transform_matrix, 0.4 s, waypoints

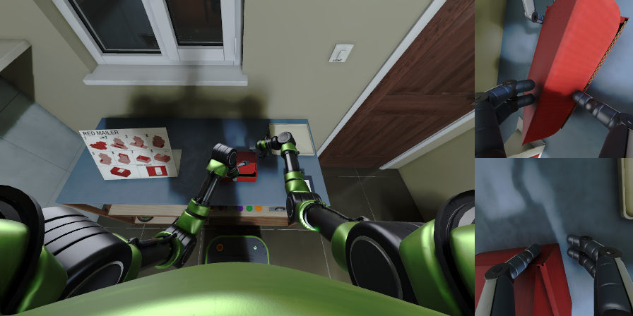R 631 -110 50, 18 25 -95, -14 -95 -28, 40, tips 0 -29 146, 12 28 147, -12 28 147. L 499 30 143, 57 -2 -82, -80 -26 -54, 53, tips 0 36 133, 12 -34 134, -12 -34 133. Base. Camera 100 0 911, 50 0 -87, 1 -100 0
right matrix: 0.973 -0.140 0.182 0.631 -0.185 -0.949 0.254 -0.110 0.137 -0.281 -0.950 0.050; gripper: 0.040; thumb: 0.000 -0.029 0.146; index: 0.012 0.028 0.147; middle: -0.012 0.028 0.147
left matrix: 0.205 -0.797 0.568 0.499 -0.965 -0.260 -0.016 0.030 0.160 -0.545 -0.823 0.143; gripper: 0.053; thumb: 0.000 0.036 0.133; index: 0.012 -0.034 0.134; middle: -0.012 -0.034 0.133
base: 0.000 0.000 0.000

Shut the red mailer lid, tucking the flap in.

right matrix: 0.973 -0.138 0.182 0.631 -0.182 -0.950 0.254 -0.110 0.138 -0.281 -0.950 0.050; gripper: 0.039
left matrix: 0.220 -0.869 0.444 0.502 -0.969 -0.248 -0.006 0.030 0.115 -0.429 -0.896 0.103
